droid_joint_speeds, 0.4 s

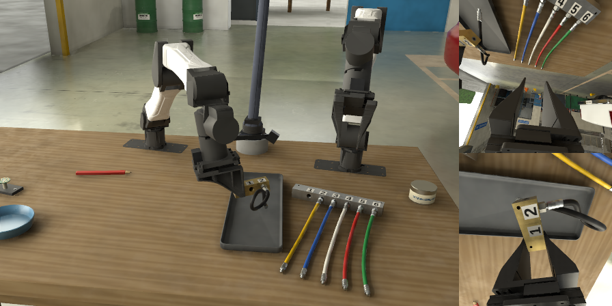R joints 38 48 49 76 83 103, 418 62 927, 3 17 -99, 90 43 10, 30. L joints 3 -23 114 49 91 4, 344 286 1035, 63 -1 -77, -2 100 -3, 36. Camera 1331 275 1420, -89 -23 -40, -26 97 1

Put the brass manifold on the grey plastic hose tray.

[0.10, 0.28, -0.27, 0.28, 0.16, 0.21, 0.75, 0.00, 0.00, 0.00, 0.00, 0.00, 0.00, 0.52]
